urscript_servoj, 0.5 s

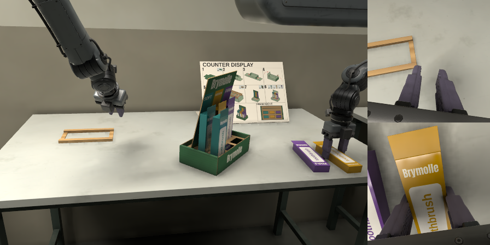R joints 39 65 -99 110 -39 -34 -62, 227 -328 15, -1 0 -100, 2 -100 0, 51. L joints 14 88 -73 112 13 -16 -116, 392 438 147, 68 -13 -72, -33 -93 -14, 26. Torso joints 578. Base. Camera -641 396 481, 92 -18 -34, -18 -98 3
servoj([0.6880, 1.1419, -1.7298, 1.9156, -0.6835, -0.6004, -1.0786]) # right
rq_move(117) # right
servoj([0.2381, 1.5283, -1.2701, 1.9511, 0.2249, -0.2757, -2.0187]) # left
rq_move(184) # left
set_torso([0.578])
set_base([0.000, 0.000, 0.0000])

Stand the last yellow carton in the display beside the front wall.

servoj([0.7233, 1.2339, -1.6939, 2.0830, -0.7422, -0.6417, -1.0329]) # right
rq_move(122) # right
servoj([0.2374, 1.5299, -1.2707, 1.9515, 0.2259, -0.2749, -2.0185]) # left
set_base([0.000, 0.000, 0.0004])
